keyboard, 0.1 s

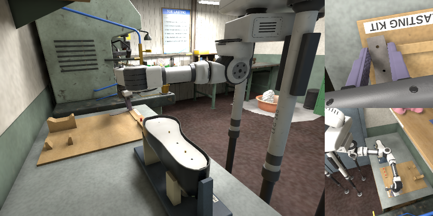R -212 335 964, 11 99 9, 48 3 -88, 26. Base. Camera 366, -1 34 94, 100 3 0

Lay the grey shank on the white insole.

> r5 x26
